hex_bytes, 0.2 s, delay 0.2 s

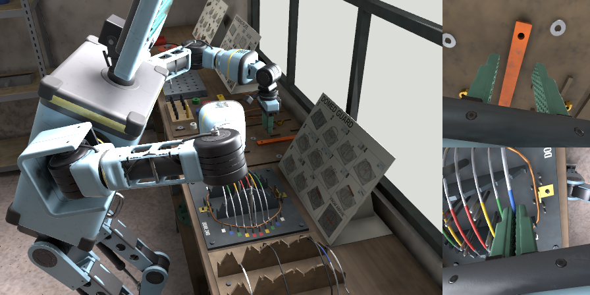R -31 742 1042, 0 100 -1, -97 0 -23, 3. L 142 795 1441, 0 100 0, -23 0 97, 40. Base. Camera 868, -2 52 85, 100 4 0

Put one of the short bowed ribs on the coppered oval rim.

7E07F886E800800800FFF800800800800800800A37800800800
